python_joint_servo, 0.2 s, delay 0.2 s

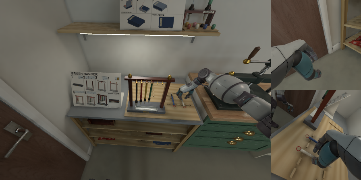R joints 61 50 -56 64 98 -74 -84, 714 -441 864, 2 -11 -99, 10 99 -11, 18, tips 21 39 153, 29 77 154, 6 77 154. L joints -6 24 -43 67 -42 -61 155, 216 324 365, 25 1 -97, -25 -97 -7, 40, tips 21 -27 153, 30 -88 154, 6 -88 155. Torso joints 554. Base. Camera 130 -2 1537, 72 -2 -70, -3 -100 0
right.servo_j([1.067, 0.880, -0.971, 1.120, 1.715, -1.299, -1.459])
right.gripper.move(0.018)
right.move_thumb(0.021, 0.039, 0.153)
right.move_index(0.029, 0.077, 0.154)
right.move_middle(0.006, 0.077, 0.154)
left.servo_j([-0.103, 0.412, -0.749, 1.177, -0.734, -1.069, 2.707])
left.gripper.move(0.040)
left.move_thumb(0.021, -0.027, 0.153)
left.move_index(0.030, -0.088, 0.154)
left.move_middle(0.006, -0.088, 0.155)
torso.move(0.554)
base.move(0.000, 0.000, 0.000)

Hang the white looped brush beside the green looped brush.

right.servo_j([1.046, 0.849, -0.968, 1.068, 1.708, -1.284, -1.507])
left.move_thumb(0.022, -0.027, 0.153)
left.move_index(0.030, -0.088, 0.155)
left.move_middle(0.006, -0.088, 0.154)
